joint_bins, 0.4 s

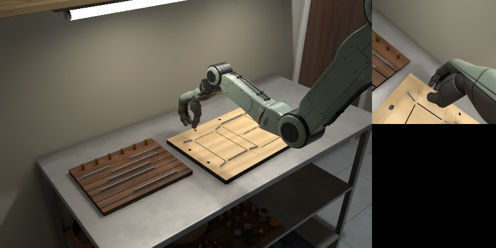R joints -2 21 83 2 -67 -5, 718 49 77, 0 -1 -100, 99 11 0, 15, tips 20 39 149, 31 74 150, 8 73 150, -13 49 80. Torso joints 737. Camera -299 771 798, 71 -49 -50, -57 -82 -1

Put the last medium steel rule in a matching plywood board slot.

85 135 117 96 131 180 34 128 128 128 128 128 128 128 128 128 128 128 128 128
